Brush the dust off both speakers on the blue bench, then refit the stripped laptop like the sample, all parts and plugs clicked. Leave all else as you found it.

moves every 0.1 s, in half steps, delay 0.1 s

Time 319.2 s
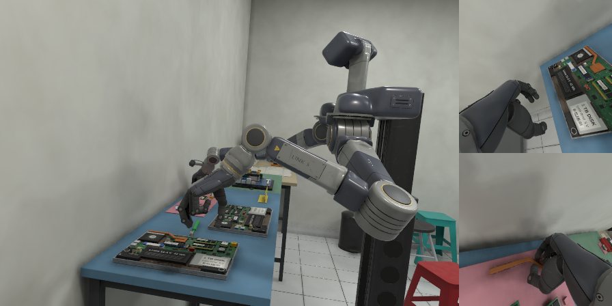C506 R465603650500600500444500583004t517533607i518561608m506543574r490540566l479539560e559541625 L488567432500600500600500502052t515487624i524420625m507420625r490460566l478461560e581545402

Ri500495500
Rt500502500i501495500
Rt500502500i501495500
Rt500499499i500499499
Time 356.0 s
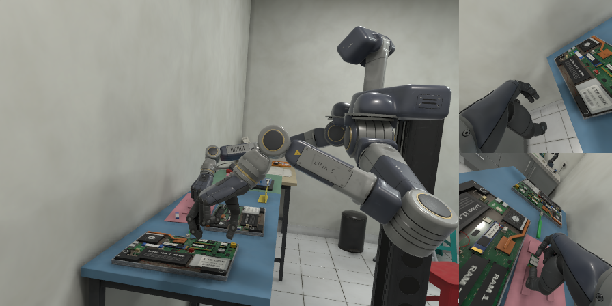C506 R481596554498600498475498403015t518526607i518566608m506544564r490542558l479541552e557534605 L496567413500600500600500502052t515487624i524420625m507420625r490460566l478461560e588545386

hold
hold
hold
hold
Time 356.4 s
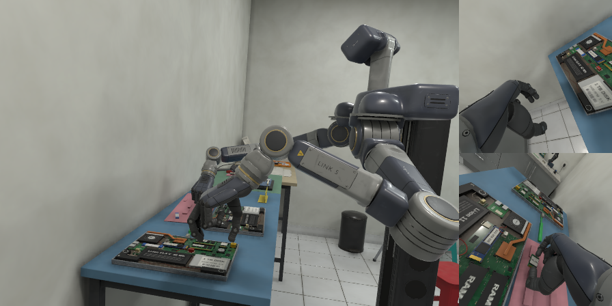C506 R481597553499600497475497403015t518526607i518566608m506544564r490542558l479541552e559534599 L496567413500600499600500502052t515487624i524420625m507420625r490460566l478461560e589544381

hold
hold
hold
hold
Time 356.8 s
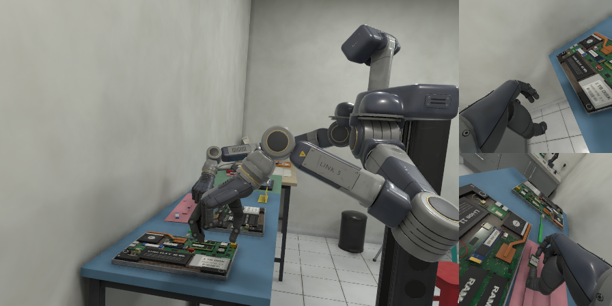C506 R482596552498600498475498403015t518526607i518566608m506544564r490542558l479541552e559534600 L497567411500600500600500502052t515487624i524420625m507420625r490460566l478461560e589545381

hold
hold
R513490516498520501500
R522484534498542501500
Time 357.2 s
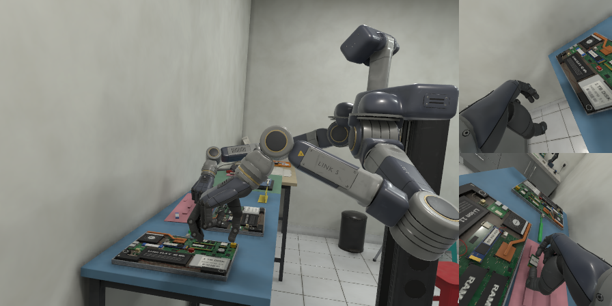C506 R482596552498600498473497404015t518526607i518566608m506544564r490542558l479541552e559534599 L496567412500600500600500502052t515487624i524420625m507420625r490460566l478461560e589545381

R530488545496556500500e568498560
R532496549493562499500e573494555
R531498552493564499500e572488549
R530498550495564498500e564478542
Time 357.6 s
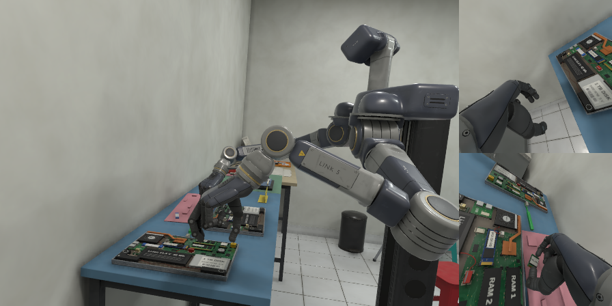C506 R487594563497600495435495424015t518526607i518566608m506544564r490542558l479541552e573534612 L497567412500600500600500502052t515487624i524420625m507420625r490460566l478461560e589544381

R530500550495564498500e557468536
R532500549494564496500
R532498549494566496500
R530498550494566496500
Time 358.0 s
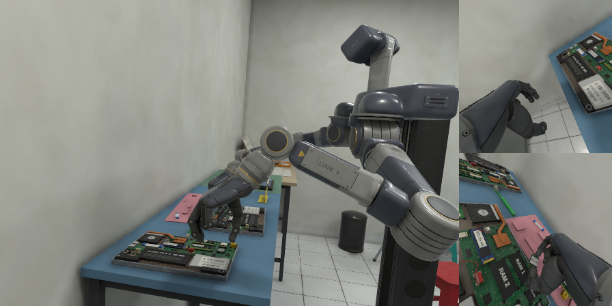C506 R493595574496600493407494464015t518526607i518566608m506544564r490542558l479541552e586527621 L497567412500600500600500502052t515487624i524420625m507420625r490460566l478461560e589545381

R529502548494562496500
R526508543494556496500
R517514529496540497500
R508520516497522499500
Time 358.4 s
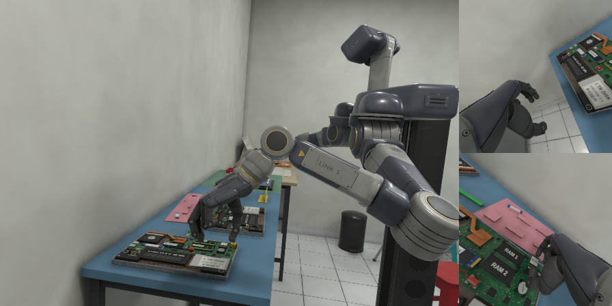C506 R499596584495599490401496509015t518526607i518566608m506544564r490542558l479541552e596529623 L497567412500600500600500502052t515487624i524420625m507420625r490460566l478461560e589545381

R504520507
R503514501
R502506499502500499500
hold
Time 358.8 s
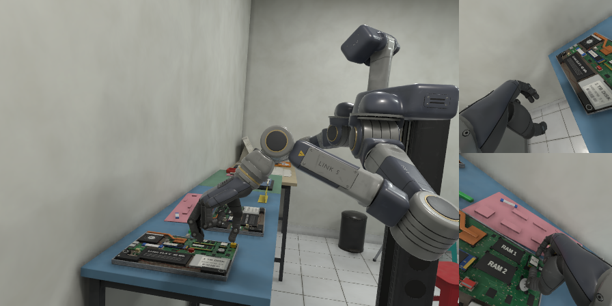C506 R499599585494599490401496513015t518526607i518566608m506544564r490542558l479541552e597532623 L496567412500600500600500502052t515487624i524420625m507420625r490460566l478461560e589544381

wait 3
R502498499
hold
hold
R504504498497498504500t498503498
R504510498496498506500
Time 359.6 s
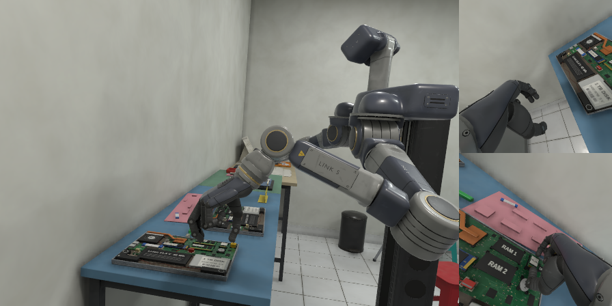C506 R499600585494599490401496513015t517526607i518566608m506544564r490542558l479541552e596532623 L497567412500600500600500502052t515487624i524420625m507420625r490460566l478461560e589545381

R504508500
R503504501
R502502499
hold
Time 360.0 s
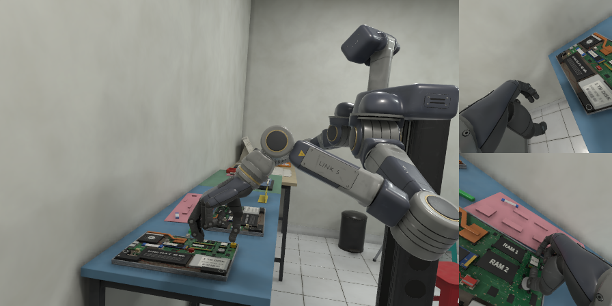C506 R500601584492599489401494512014t516526607i518567609m506544564r490542558l479541552e598534622 L497567412500600500600500502052t515487624i524420625m507420625r490460566l478461560e589545381

hold
Rt500501499i500497499
Rt501500500i500499500
Rt500499500i500501500
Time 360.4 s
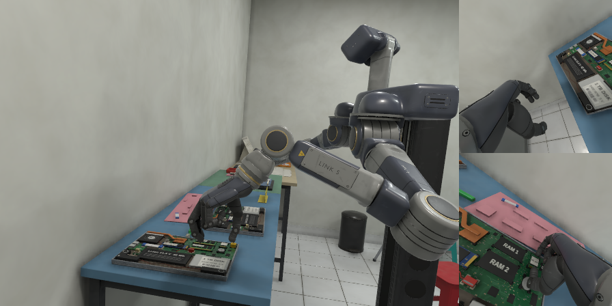C506 R500601584492599489401494512014t516526607i517567609m506544564r490542558l479541552e598534622 L497567412500600500600500502052t515487624i524420625m507420625r490460566l478461560e589545381

Rt500497500i500503500
Rt500496500i500505500
Rt500496500
R503500501i500502500
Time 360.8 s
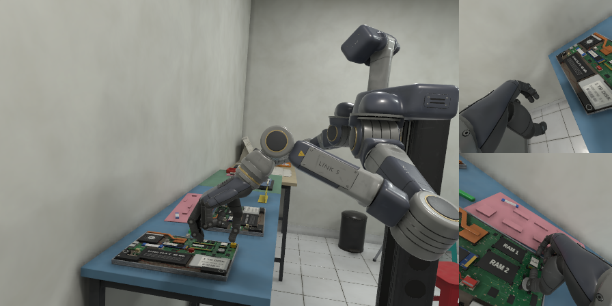C506 R499601584492599489401494512019t516523606i517570609m506544564r490542558l479541552e598534622 L497567412500600500600500502052t515487624i524420625m507420625r490460566l478461560e589545381

hold
R503494501
R503478501t499498501
R502462499t500500501m500500502r500499502l500499501e497472508
